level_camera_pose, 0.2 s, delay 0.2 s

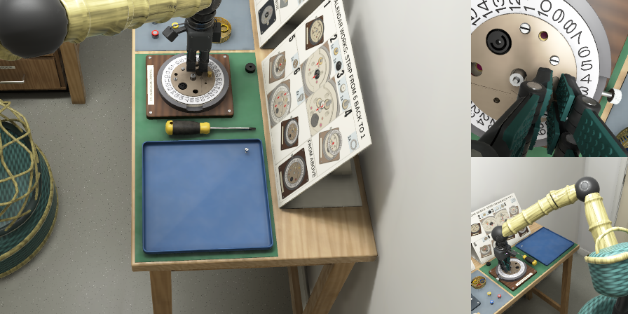R -2 1341 1098, -2 100 -1, -5 1 100, 8. Camera 1396, 6 85 53, 100 -7 0
R499835524498600499495501600008

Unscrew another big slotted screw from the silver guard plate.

R500833525498600500497500600023
